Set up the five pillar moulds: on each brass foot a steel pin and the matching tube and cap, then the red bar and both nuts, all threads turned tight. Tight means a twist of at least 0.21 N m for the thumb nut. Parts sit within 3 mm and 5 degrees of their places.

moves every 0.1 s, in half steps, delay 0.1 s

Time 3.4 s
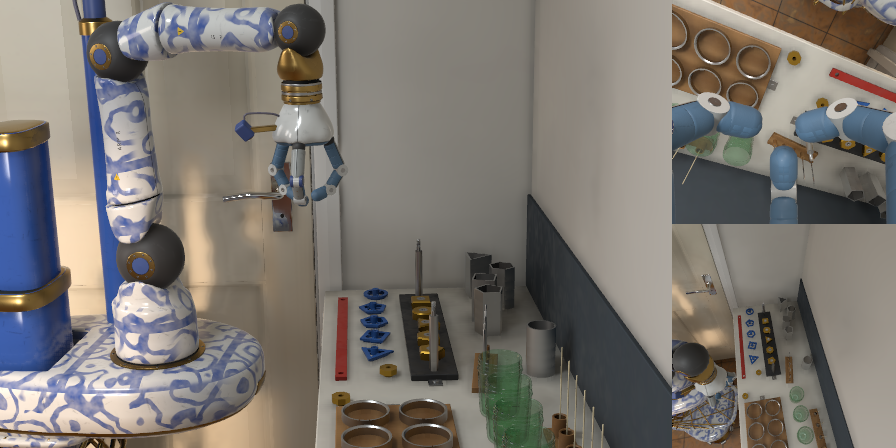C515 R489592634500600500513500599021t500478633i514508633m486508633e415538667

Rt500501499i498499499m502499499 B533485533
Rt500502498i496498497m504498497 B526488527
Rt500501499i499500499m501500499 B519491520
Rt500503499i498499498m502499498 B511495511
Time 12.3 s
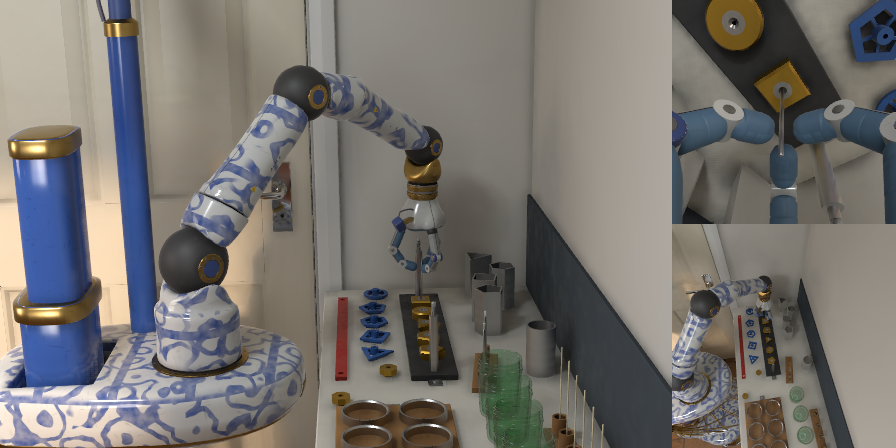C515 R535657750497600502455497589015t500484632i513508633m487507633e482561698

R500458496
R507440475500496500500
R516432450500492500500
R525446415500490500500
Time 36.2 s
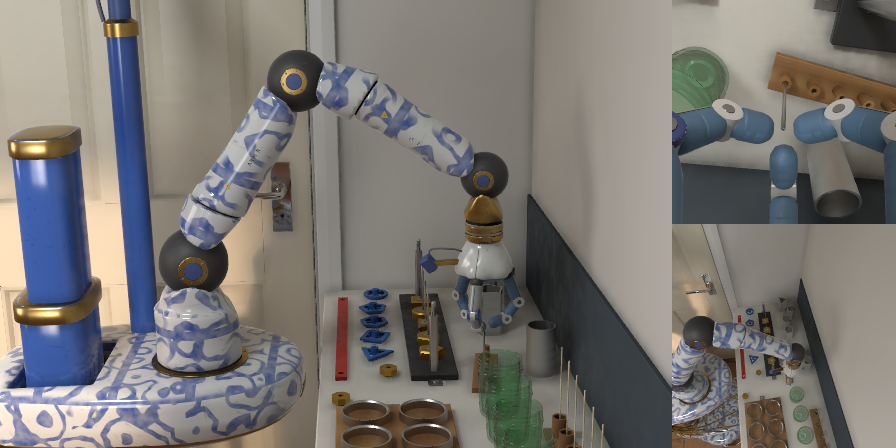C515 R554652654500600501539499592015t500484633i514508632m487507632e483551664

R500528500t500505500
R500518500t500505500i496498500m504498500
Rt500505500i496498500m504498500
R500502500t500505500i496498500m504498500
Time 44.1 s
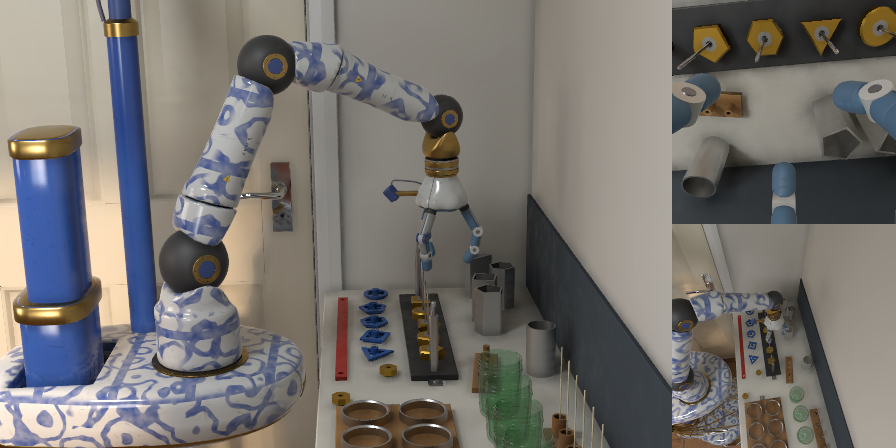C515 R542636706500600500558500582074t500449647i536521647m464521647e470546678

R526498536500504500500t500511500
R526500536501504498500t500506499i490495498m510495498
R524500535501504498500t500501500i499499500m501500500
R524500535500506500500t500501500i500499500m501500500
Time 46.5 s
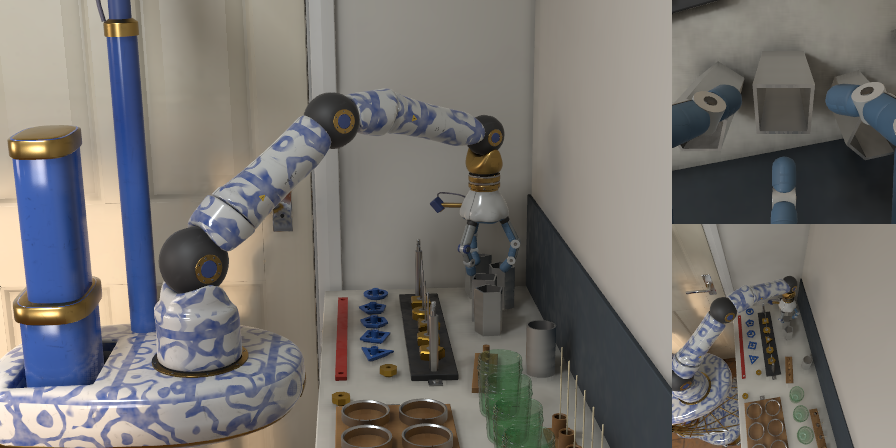C515 R565651739500600501569499572061t500461646i533519647m467519647e495573699

hold
hold
R500512500498500499500
R500526500
R500530500
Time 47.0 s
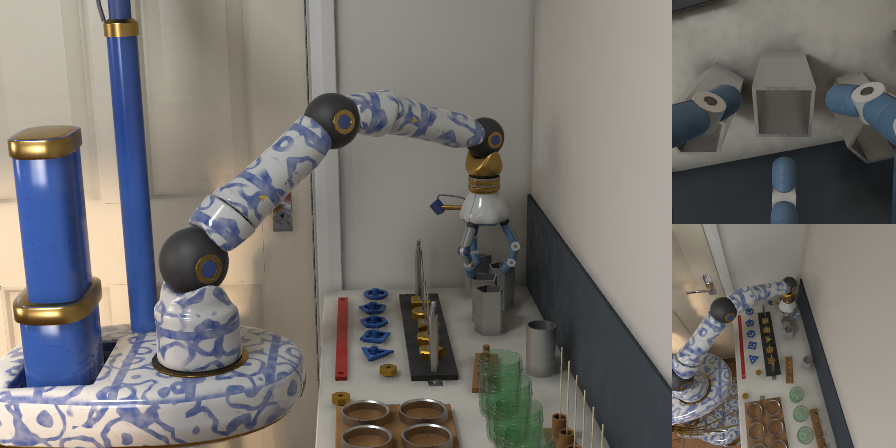C515 R565653738500600500569499572061t500461646i533519647m467519647e495573699

R500526500t500502500i497499500m503498500
R500516500t500505500i495498500m505497500
R500506500i495497500
Rt500505500i496497500m505497500
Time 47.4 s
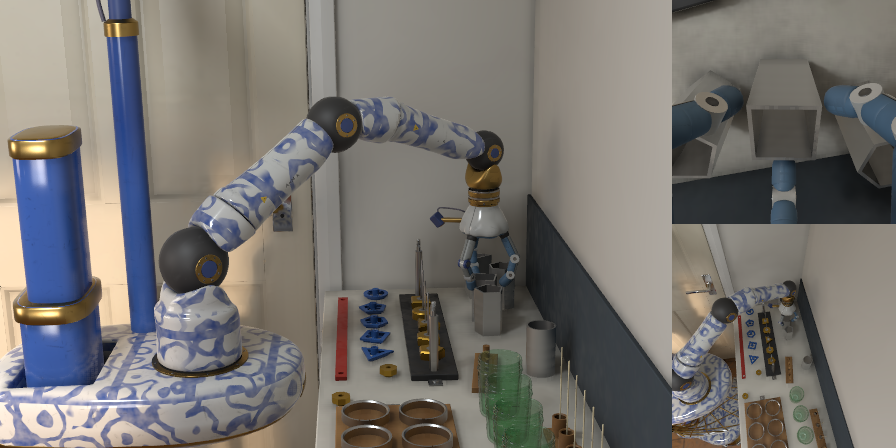C515 R565658739501600500569500572056t500463646i531518647m469518647e496575700

R500500500t500505500i496497500m505497500
Rt500505500i500499500m505497500
Rt500499500m505497500
Rt500502499i496497499m503498499
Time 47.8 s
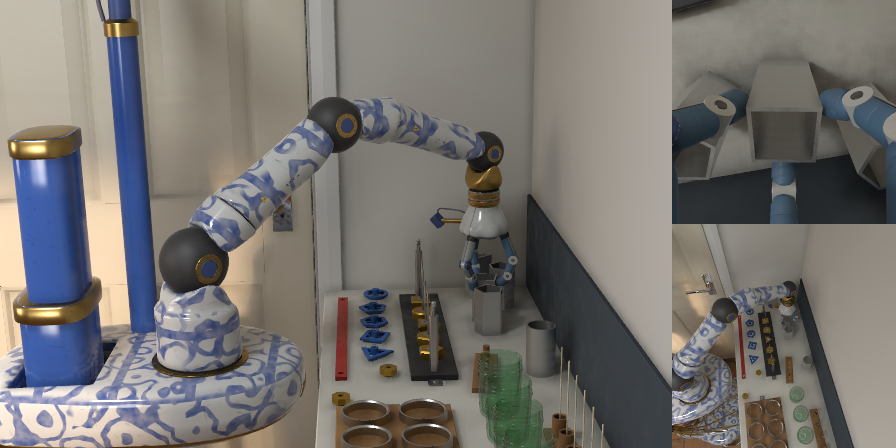C515 R565659739501600500569499572047t500468647i528517647m474515647e496575700

Rt500506498i490494497m506496497
Rt500508498i489494496m506496497
hold
R500496500i492494497m506497498
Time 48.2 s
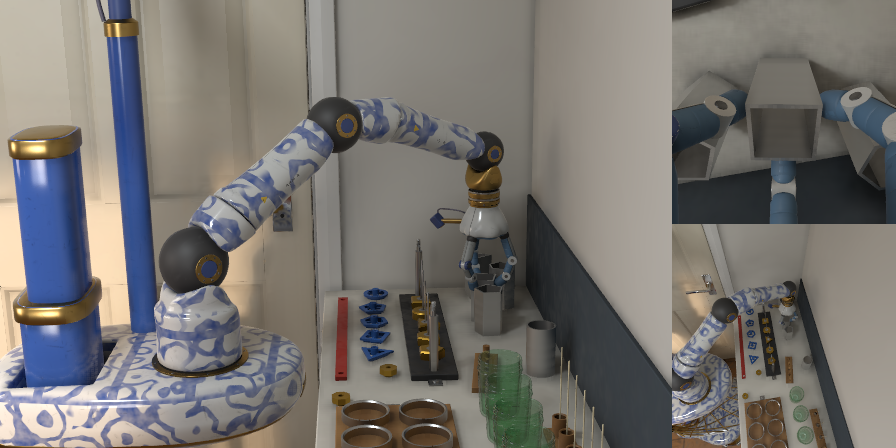C515 R565659739501600500569499572044t500468646i527516647m477513646e496575700

R500480500
R498458499500498500500i493493498
R494432499500494500500
R488410503500490500500
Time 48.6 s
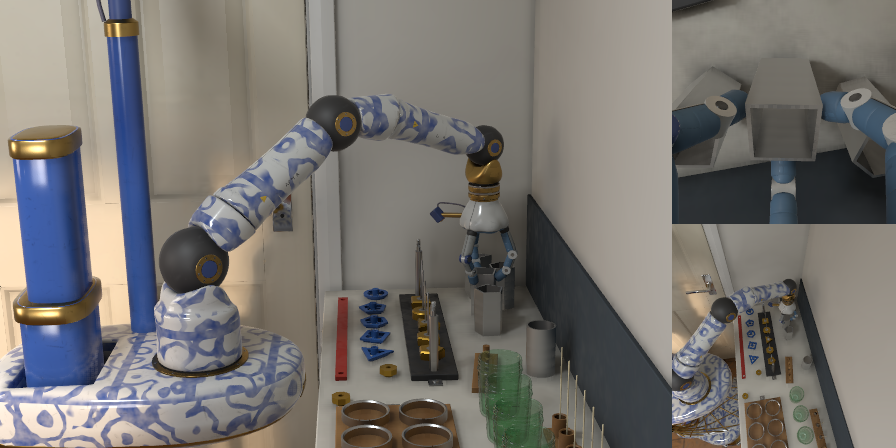C515 R565654739501600500569500573044t500468646i526516646m477513646e495573699

R472396509500486500500
R454392519500484500500
R428408529499482502500i493492497
R407436535499482502500
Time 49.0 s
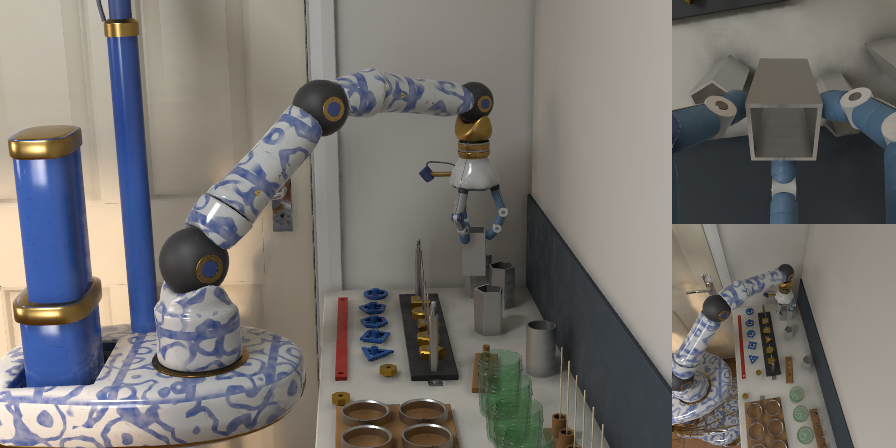C515 R559632741501600500561499579044t500468646i527516647m477513646e489566697

R404470538500484500500
R415498534502488501500e444466499
R444520523501492503500
R474532510499496502500
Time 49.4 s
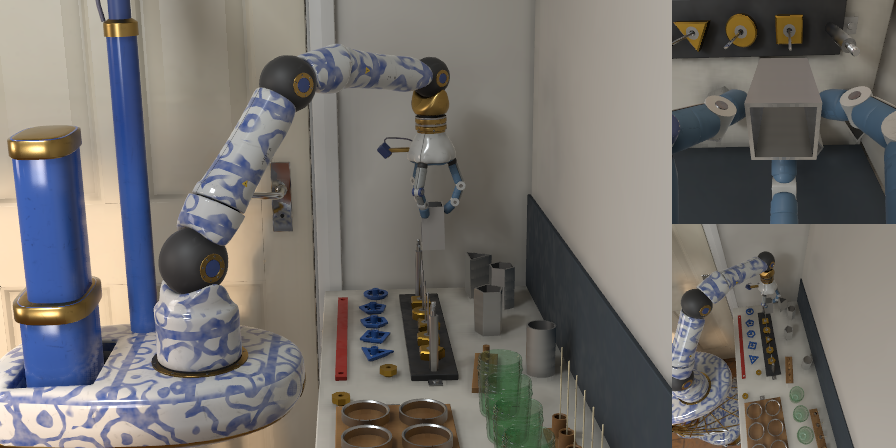C515 R539625748501600501551499586044t500468647i527515647m477513646e476555696

R492522503
hold
Ri492492497m504497499
hold
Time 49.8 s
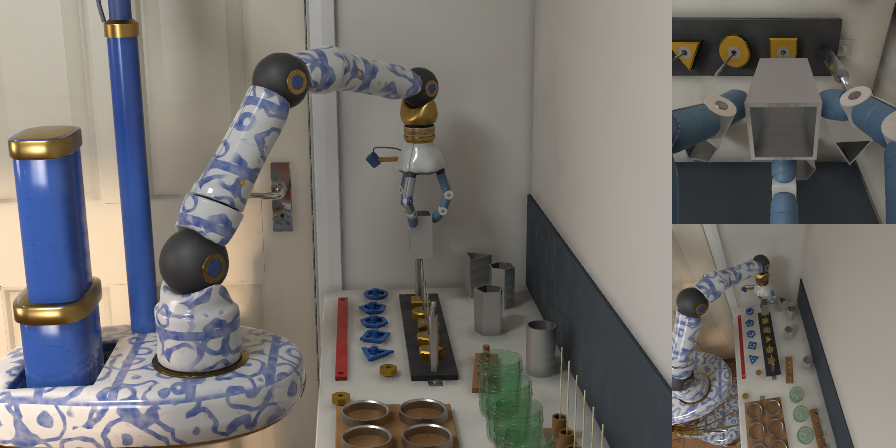C515 R535629750500600501550499587044t500468647i527515647m477513646e474555697

R500504500
R500524500499500502500
R502548501499502502500
R502558501499502502500
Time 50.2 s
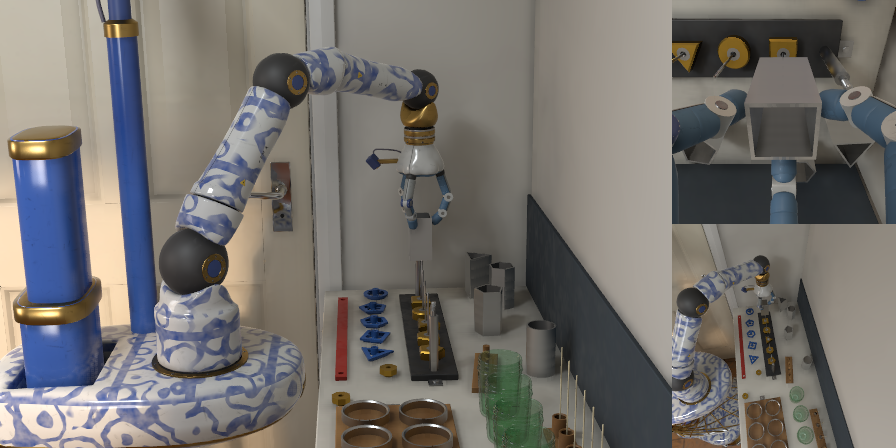C515 R535632750500600500550500587044t500468647i527515647m477513646e475555697

R500558500
R500556500
R500556500
R500544500m503497499
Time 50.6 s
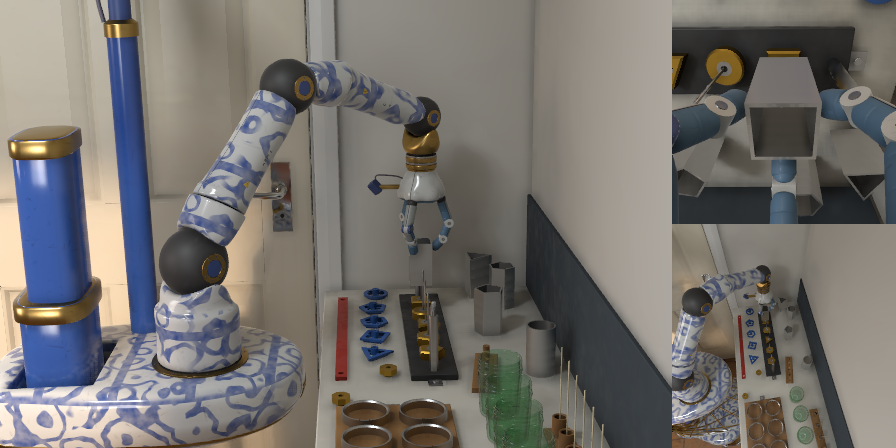C515 R535645750499600500550501586044t500468647i527515647m477513646e477558699

R500532500
R500528500
R500526500
R500514500
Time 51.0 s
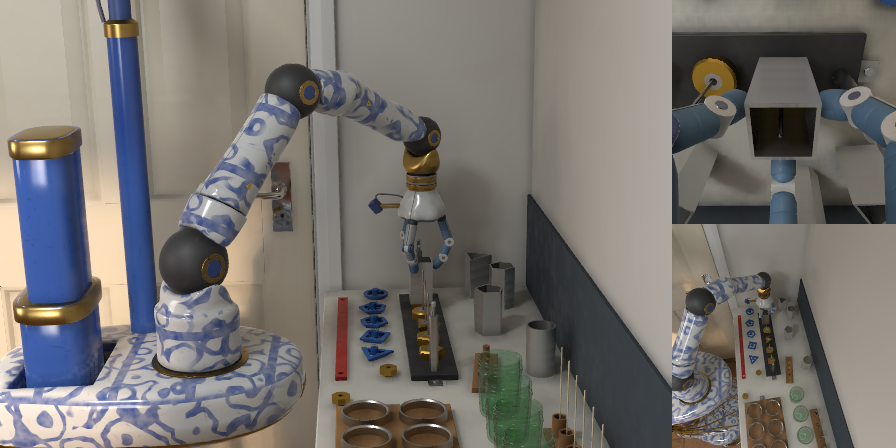C515 R535654750499600500550501586044t500468647i527515647m477513647e479560701

hold
hold
R500500500t500504499i496496498m501499499
Rt500499500i499500500m501500500
Ri501500500m499501500
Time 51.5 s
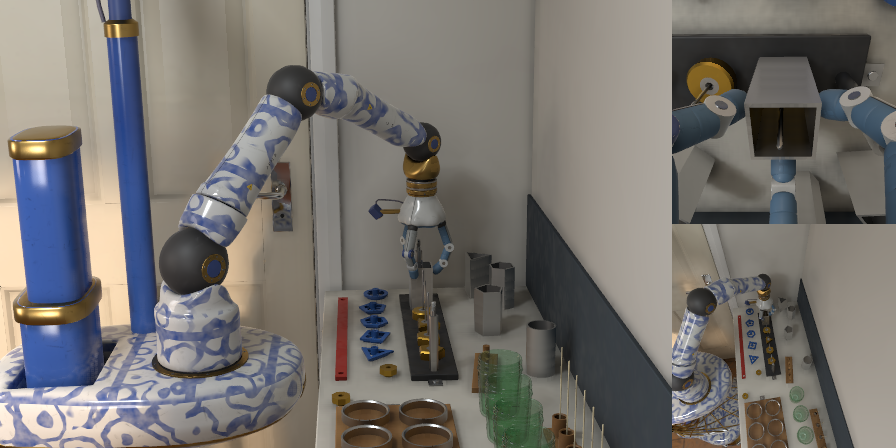C515 R535656750499600500550501586044t500468647i527515647m477513647e479561701

Rt500499500i502501500m498501500
Rt500498500i502501500m498501500
Rt500497500i503501500m497502500
Rt500493500i506503500m490506500
Rt500495500
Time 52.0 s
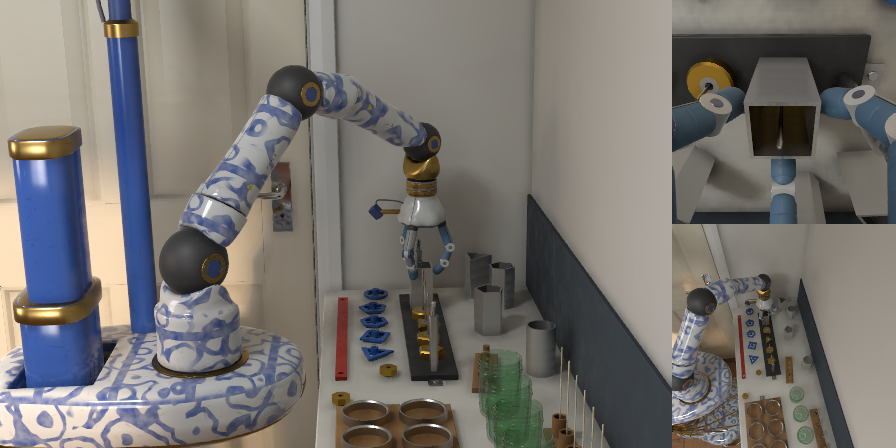C515 R535656750499600500550501586050t500464647i530517647m474514647e479561701

Rt500498500
hold
R499488497
R499468497
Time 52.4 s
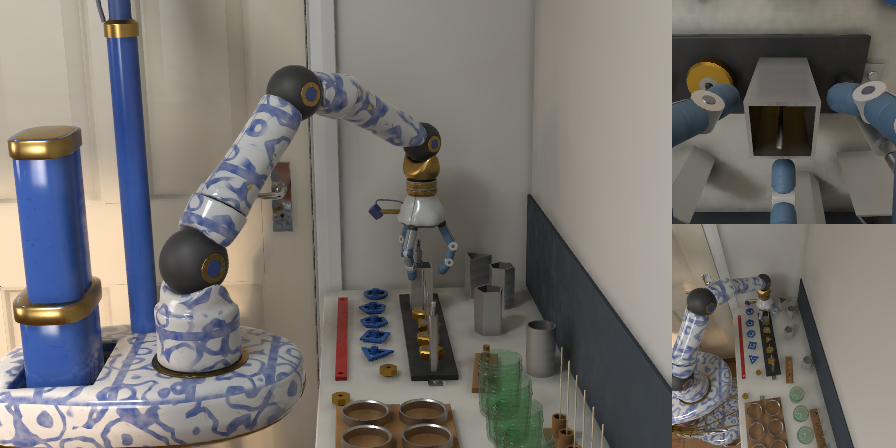C515 R535656750499600500550501586063t500460647i535519647m466520647e479561701

R507448490500504500500t500502499i497499499m502499499
R517432472501510498500t500507498i492496498m508496498
R531438441501518498500t500502500i498499500m502499500
R550456409501528498500t500506499i493496499m507496499
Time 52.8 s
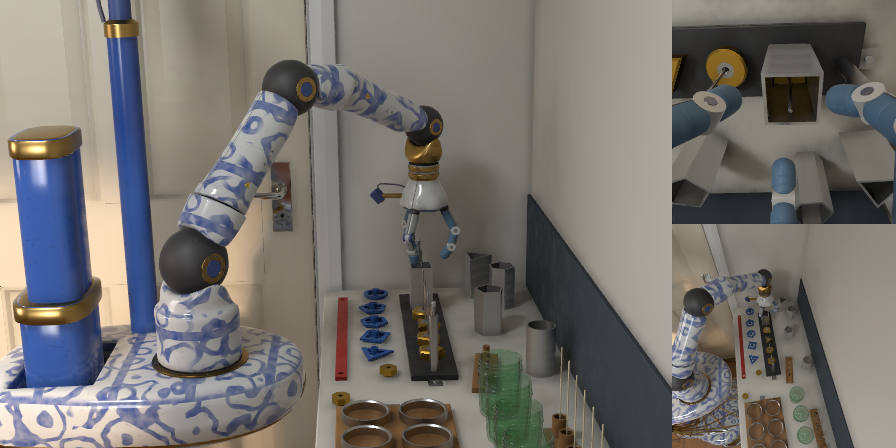C515 R537645747500600500554500584058t500463646i532518646m468518646e477557698

R563476390500538496500t500498501i502501501m498501501
R563488384500544496500
R563492384500546496500t500497501
R566498383501548494500e517500477
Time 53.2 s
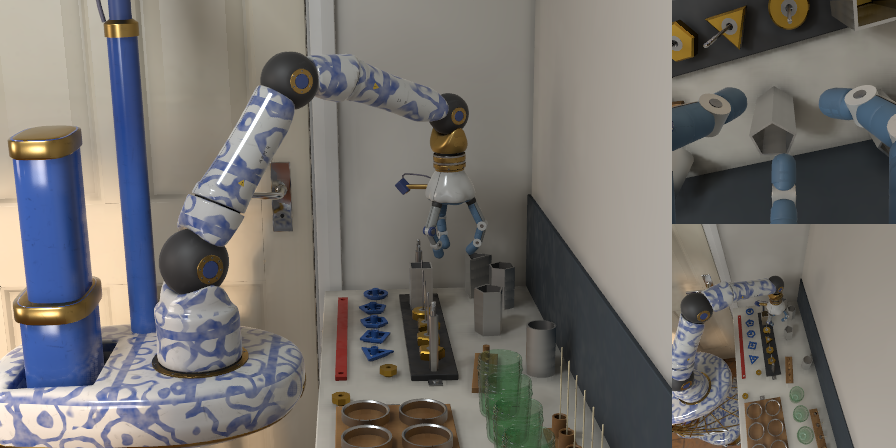C515 R550638725502600501574498567055t500464646i530517646m470517646e478554689

R565502385502550495500
R563504386502548495500
R563510384502546495500
R563516384502544495500
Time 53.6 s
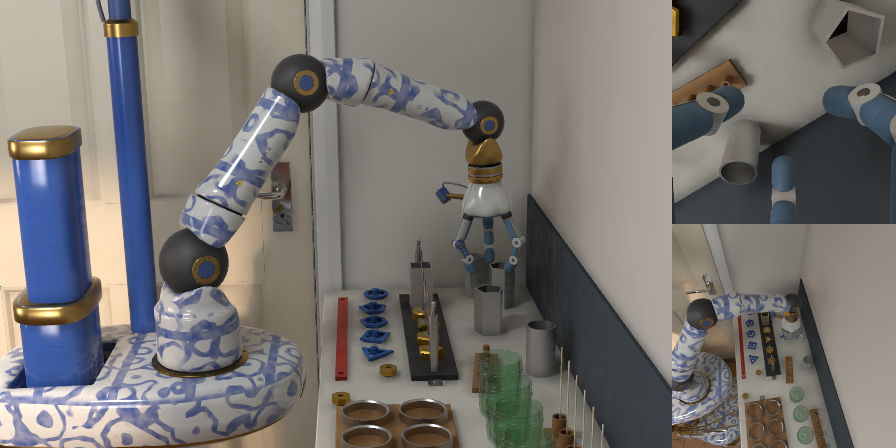C515 R564639699506600501594494535057t500463647i532518647m468518646e484555683

R559528393502538495500
R549540410502530496500
R535546437502522496500
R518546469500512496500
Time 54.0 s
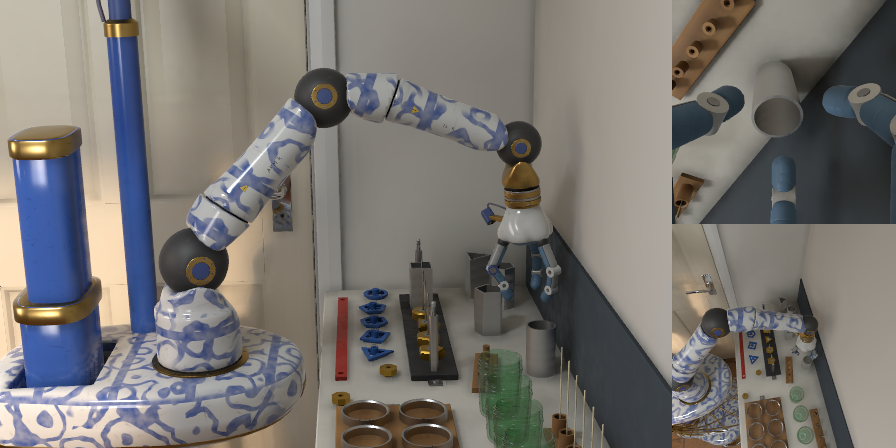C515 R577645676509600501599491506057t500463647i532518647m468518646e493561676

R504534491499504497500
R500516500
hold
hold
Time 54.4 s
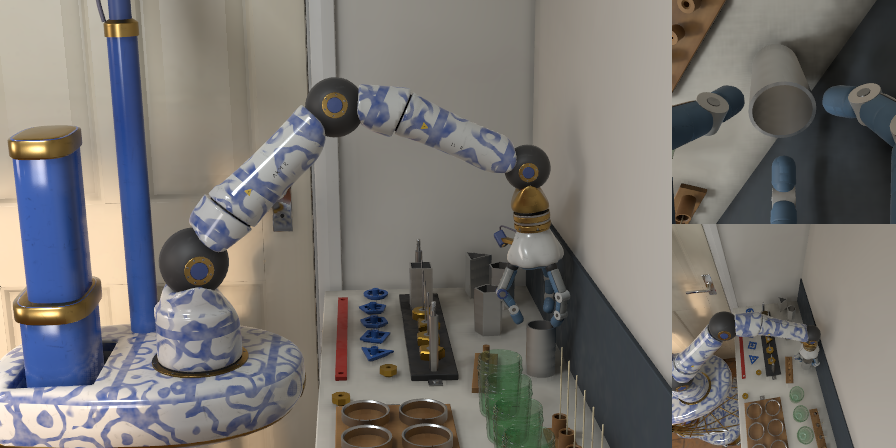C515 R580652671511599501599489500057t500463647i532518647m468518646e497563675

hold
hold
R499512502
R501524503497500501500
R502528501
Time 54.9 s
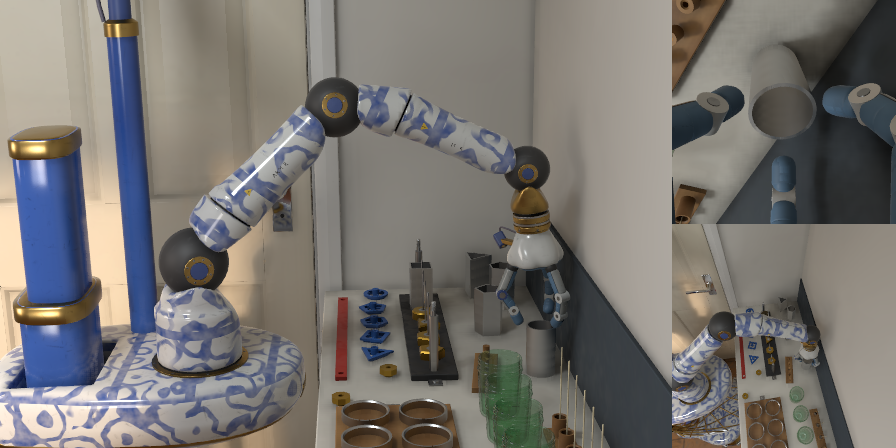C515 R580653672511599501599489500057t500463647i532518647m468518646e497564675

R500526500t500503500i497499500m502499500
R498516499t500505500i495497500m504498500
R500506500t500505500
R500502500t500505500i495497500m504498500
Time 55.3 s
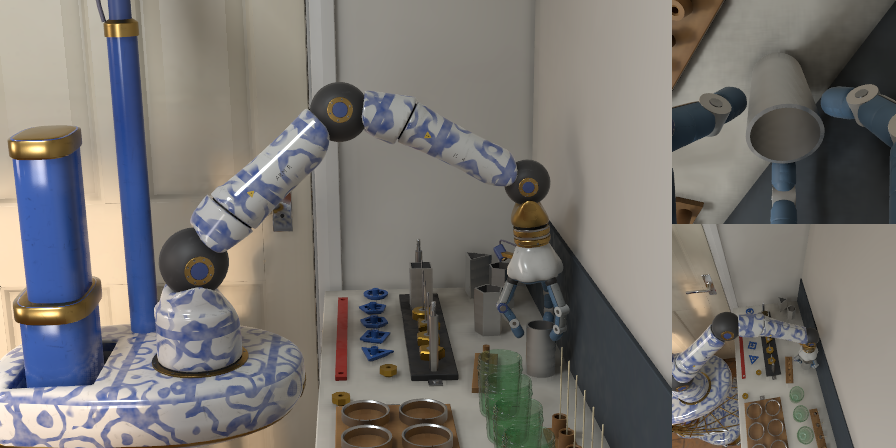C515 R580659672510599499599490500053t500466647i529517647m470517646e498565676

Rt500505500i495497500m504498500
Rt500503500i495497500m499500500
Rt500503499i496498499m504498499
Rt500506497i492495496m508495497
Rt500507497i492495496m510494497
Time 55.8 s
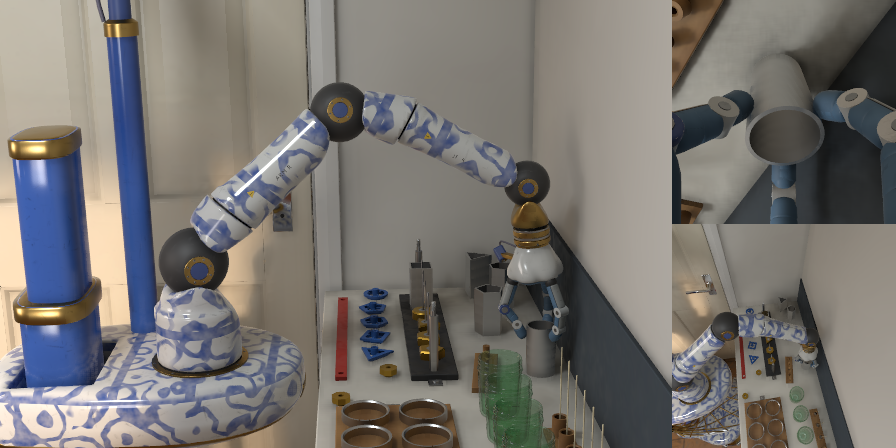C515 R580659672510599499599490500046t500470647i526515647m471516647e498565676

Rm509495497
hold
R500496500
R500480500
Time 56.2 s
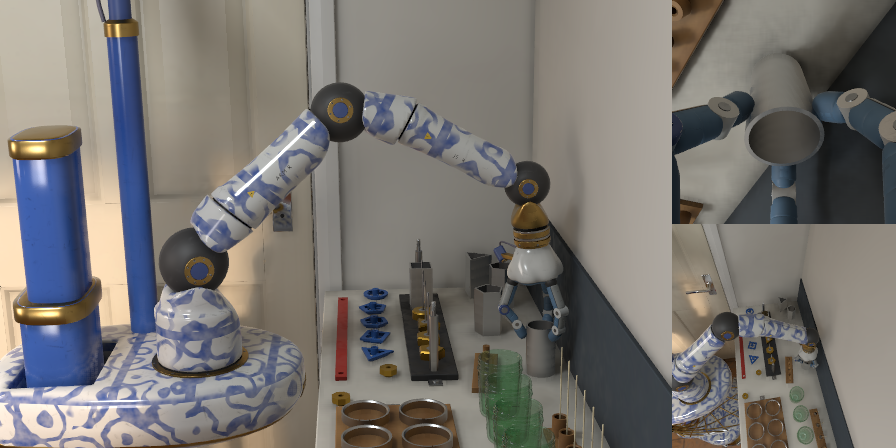C515 R580659672510599499599490500044t500470646i525515646m473516646e498566676

R497458501500502500500
R494432508500506500500
R487412518500510500500
R474400534500514500500
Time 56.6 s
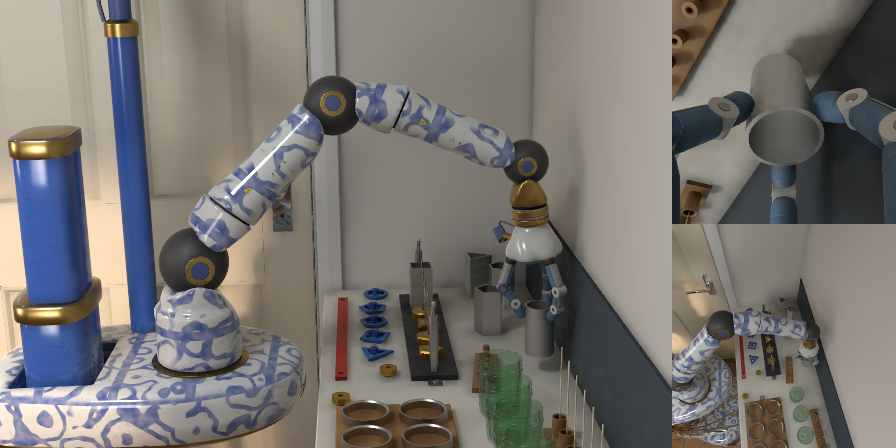C515 R579648673510599499599490497044t500470646i525515646m473516646e496563676

R461398553500518500500
R447414573502522501500
R437432586501522503500
R431450594499524502500e439472532
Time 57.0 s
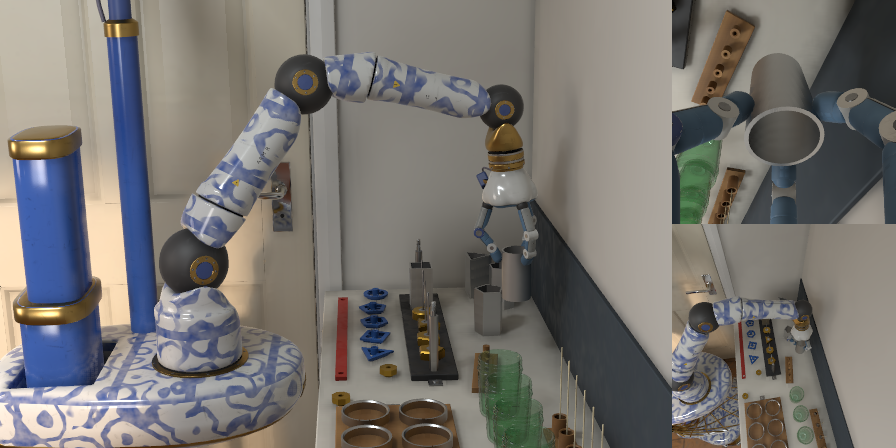C515 R569628686511599498598489483044t500470646i525515646m473516646e484554679

R427466603500524500500e441476533
R426478605502524501500e446482526
R424486604501522503500
R424496604499520502500
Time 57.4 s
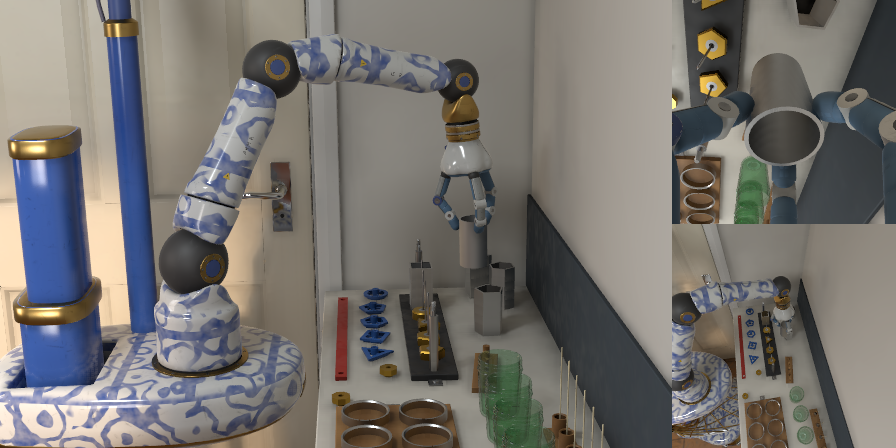C515 R553621708510599496593489465044t500470646i525514646m473516646e471549686

R425504602500520500500
R436518589502516501500
R448530571502512501500
R469538545502508501500
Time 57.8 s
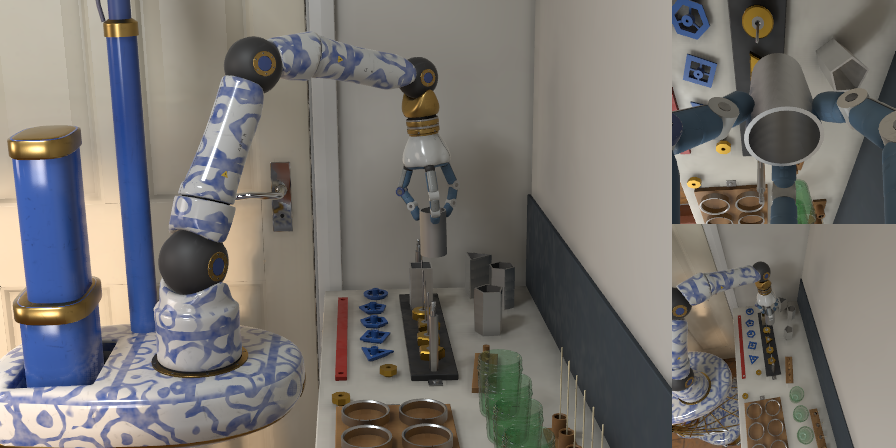C515 R538623729510599495588489453044t500470646i525514646m473516646e463548691

R486538522502504501500
R496524505
R497506501500500500500
hold
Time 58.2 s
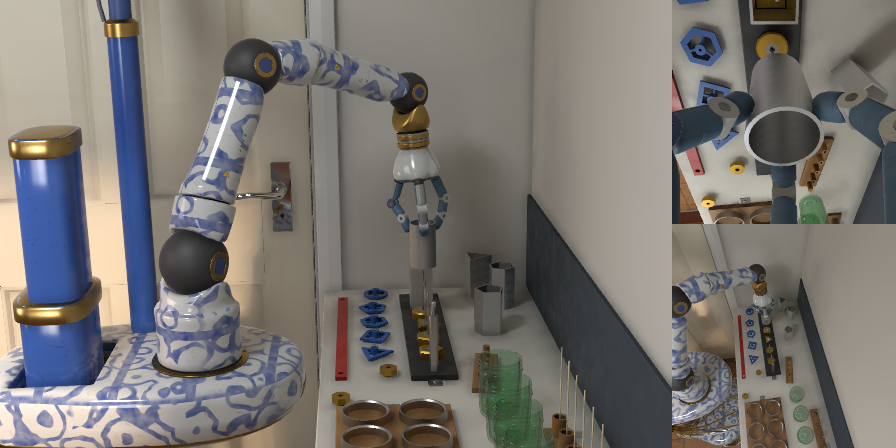C515 R535630734509599495586490451044t500470646i525514646m473516646e462548694

hold
R503524499499500502500
R502550501498500504500
R502560501
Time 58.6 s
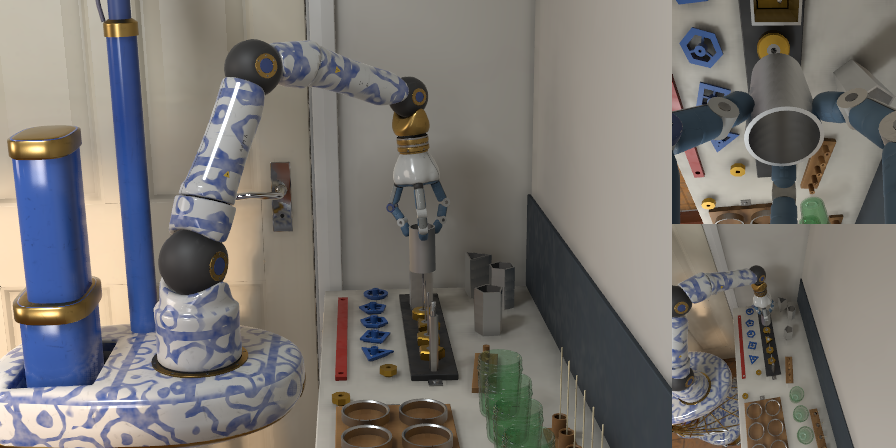C515 R535633734508599494586490451044t500470646i525514646m473516646e463549695

R500558500
R501556498
R500554500
R500546500
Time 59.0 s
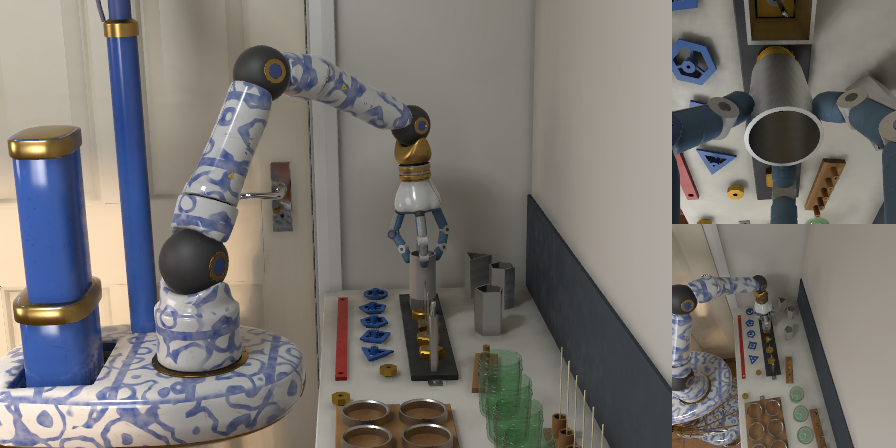C515 R535647734507600494586490451044t500470646i525514646m473516646e466552698

R500532500
R500528500
R500526500
R500514500
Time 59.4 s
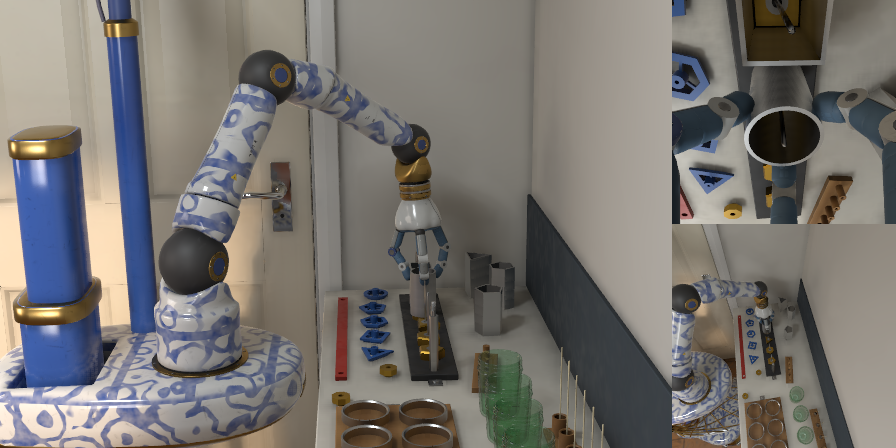C515 R535655734507600494586490451044t500470646i525514646m473516646e468554701

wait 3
R500500500t500503499i496498499m504497499
Rt500501500i499500500m501500500
Rt500499500i501500500m499501500
Rt500498500i501501500m499501500
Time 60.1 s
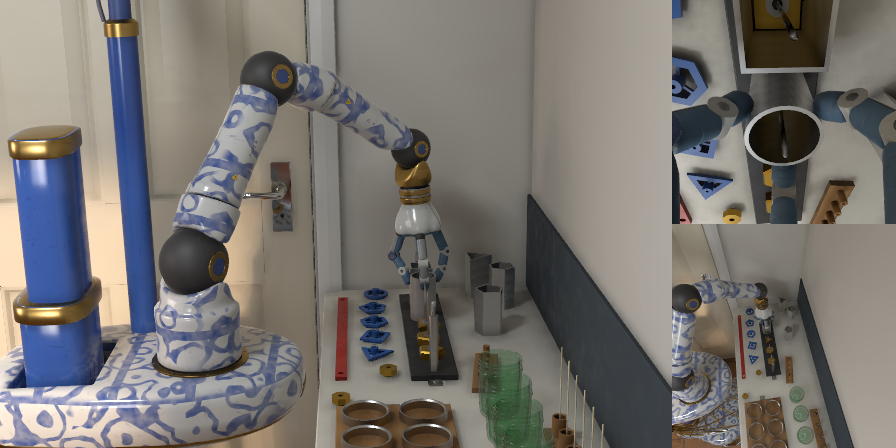C515 R535656734508600494586490451047t500469647i526515647m472517647e469555701

Rt500498500i502501500m498501500
Rt500497500i502501500m498501500
Rt500495500i506503500m496502500
Rm497501500
Rt500497500m498501500
hold
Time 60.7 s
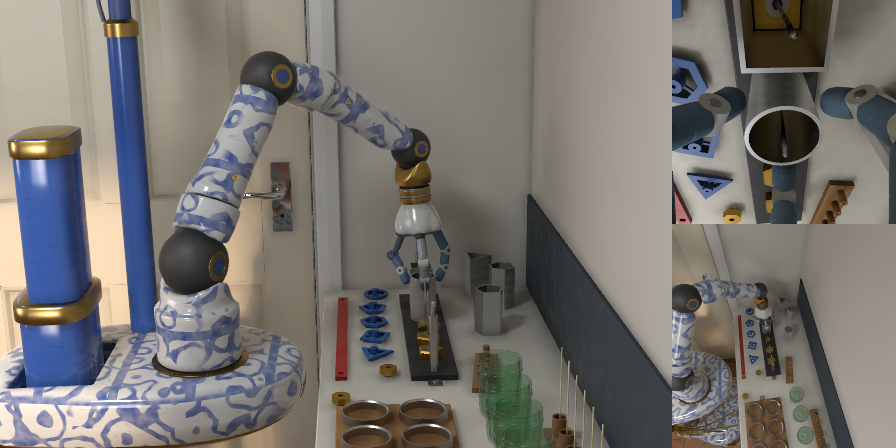C515 R535656734508600494586490451057t500464647i531518647m468518647e469555701

R498488499
R498468499
R511450494500504500500
R535440485502510501500
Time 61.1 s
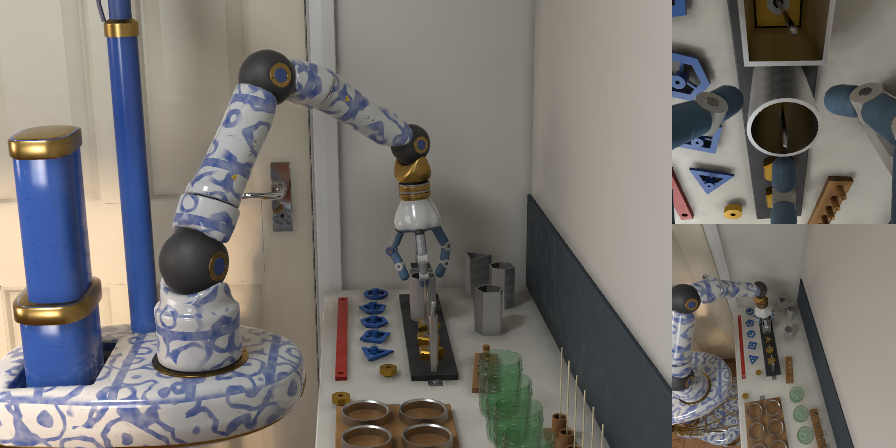C515 R535652734508600494586490451059t500463647i533519647m467519647e468553700

R566448471505520504500
R598474454508532506500
R611504449507536508500
R602524454506532507500e583560507
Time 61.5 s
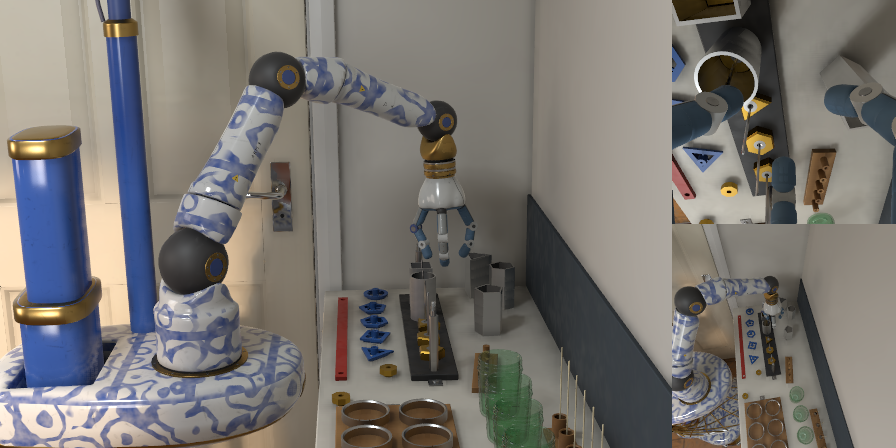C515 R548642728504600496578494438059t500462647i533519647m467519647e475556698

R572538467505524504500e561550506
R536544483504514502500e534532502
R511534494
R501516498
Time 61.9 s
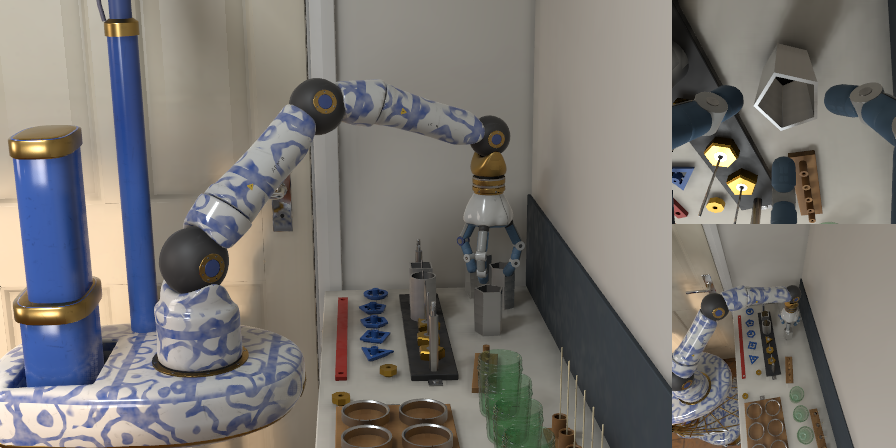C515 R564650721499600500565500424059t500462647i533519647m467519647e489567699

R500504500501500498500
hold
hold
R500502500
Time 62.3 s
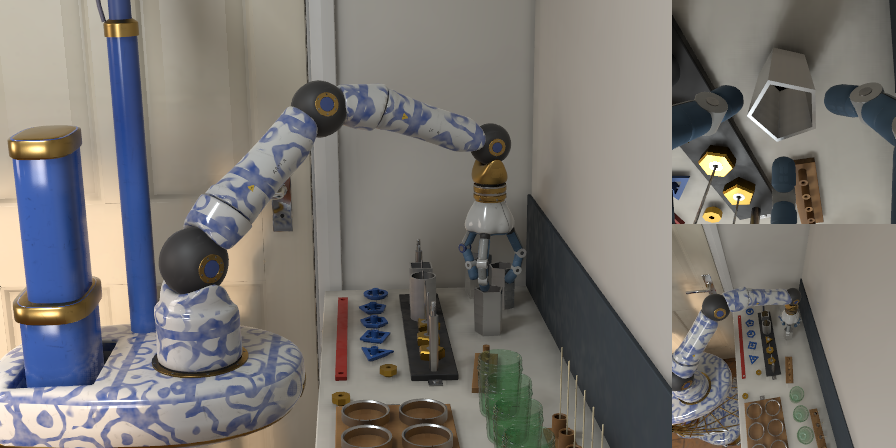C515 R565652721500600500565500424059t500462647i533519647m467519647e490567699

R502508501499502502500
R502516501
R500522500
R499524497
